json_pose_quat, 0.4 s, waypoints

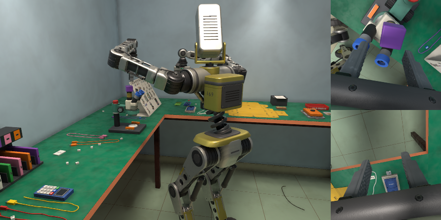R 461 -133 272, 1 0 -100, 69 73 0, 48. L 472 249 337, 5 5 -100, 95 -31 3, 56. Base. Camera -917 867 540, 82 -51 -26, -53 -85 -1
{"right": {"position": [0.461, -0.133, 0.272], "rotation": [0.002, 0.369, 0.929, 0.001], "gripper": 0.048}, "left": {"position": [0.472, 0.249, 0.337], "rotation": [0.006, -0.808, -0.588, -0.035], "gripper": 0.056}, "base": [0.000, 0.000, 0.000]}

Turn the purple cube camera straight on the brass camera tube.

{"left": {"position": [0.487, 0.256, 0.300], "rotation": [0.001, -0.799, -0.601, -0.013]}}
